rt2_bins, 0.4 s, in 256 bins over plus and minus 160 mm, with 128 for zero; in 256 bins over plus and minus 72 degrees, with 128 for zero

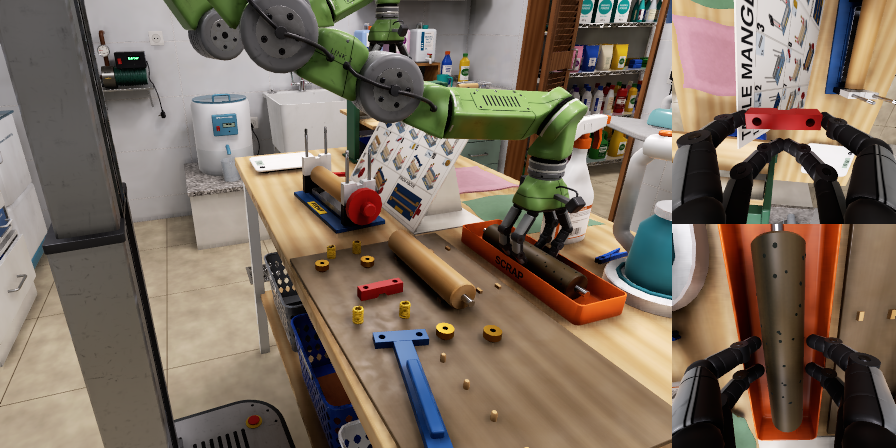R 633 -300 45, 0 0 -100, -100 7 0, 50, tips 18 -32 146, 18 33 146, -18 34 146, -18 -32 146. L 627 289 303, 0 0 -100, -100 -3 0, 74, tips 18 44 146, 18 -46 147, -18 -5 147, -18 5 147. Base. Camera 4 -866 443, 35 85 -40, 92 -38 -1

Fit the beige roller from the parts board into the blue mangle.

0 121 129 165 128 128 128 152 128 127 128 128 128 128 128 127 128 128 127 129 128 128 128 128 128 128 135 128 128 128 128 128 128 128 128 128 128 128 128 128 128 128
